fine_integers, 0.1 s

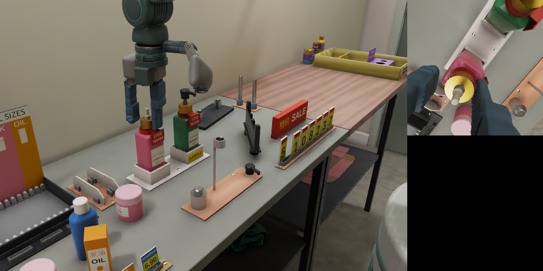R 665 31 151, 1 0 -100, -93 -36 -1, 46. Camera 79 508 474, 61 -66 -43, -74 -67 -1
66535,3130,15127,-25825,17764,-43,4634

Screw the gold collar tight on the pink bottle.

67081,2356,15165,-29308,11257,-125,4634
